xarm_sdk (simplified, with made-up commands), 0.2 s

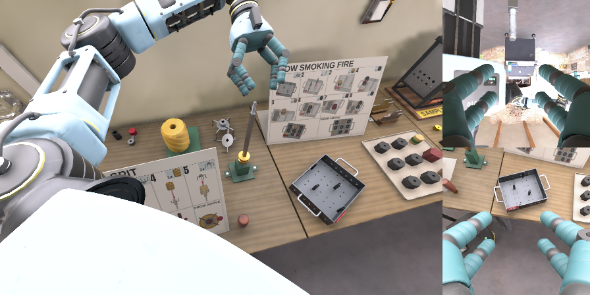R 352 -353 377, 37 52 -77, 81 -58 0, 53, tips 19 -35 131, 19 34 131, -19 35 131, -19 -35 131. L 427 132 422, -57 -63 -53, 74 -67 0, 48, tips 19 32 131, 19 -32 131, -19 -31 131, -19 32 131. Base. Head 32 57. Camera 112 36 675, 46 28 -84, 52 -85 0
right.set_servo_cartesian([352.3, -352.6, 377.1, 179.8, -40.0, 54.7])
right.set_gripper_position(402)
right.move_thumb(18.6, -34.5, 131.3)
right.move_index(18.6, 34.5, 131.3)
right.move_middle(-18.6, 34.6, 130.9)
right.move_ring(-18.6, -34.9, 131.2)
left.set_servo_cartesian([427.0, 131.7, 422.2, -179.8, 58.3, 48.2])
left.set_gripper_position(366)
left.move_thumb(18.7, 32.2, 131.1)
left.move_index(18.6, -32.1, 130.7)
left.move_middle(-18.6, -31.5, 130.9)
left.move_ring(-18.6, 31.5, 130.8)
base.move(0.0, 0.0, 0.0)
head.move(31.6, 57.3)

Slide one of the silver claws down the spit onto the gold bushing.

right.set_servo_cartesian([352.3, -352.4, 377.2, 179.8, -39.9, 54.7])
right.set_gripper_position(405)
right.move_thumb(18.6, -34.7, 131.3)
right.move_index(18.6, 34.8, 131.4)
right.move_middle(-18.6, 35.0, 131.6)
right.move_ring(-18.6, -34.9, 131.7)
left.set_servo_cartesian([429.1, 133.9, 417.5, -179.6, 56.7, 48.4])
left.set_gripper_position(357)
left.move_thumb(18.7, 31.2, 131.1)
left.move_index(18.6, -31.1, 130.7)
left.move_middle(-18.6, -30.5, 130.9)
left.move_ring(-18.6, 30.5, 130.9)
base.move(0.1, 0.1, 0.0)
head.move(31.5, 57.1)
